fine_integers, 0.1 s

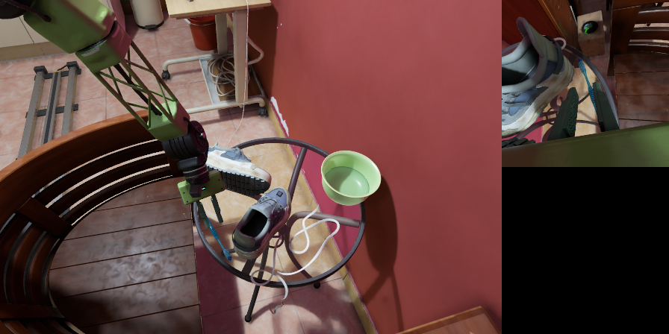R 913 -128 690, 26 -60 -75, -93 -35 -5, 26. Base. Camera 984 -539 1470, 4 61 -79, 100 -5 1
91345,-12814,68989,21585,-15209,8504,2564,0,0,0

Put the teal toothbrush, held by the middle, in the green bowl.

91448,-13721,67168,22262,-13743,8737,2564,-4,17,0
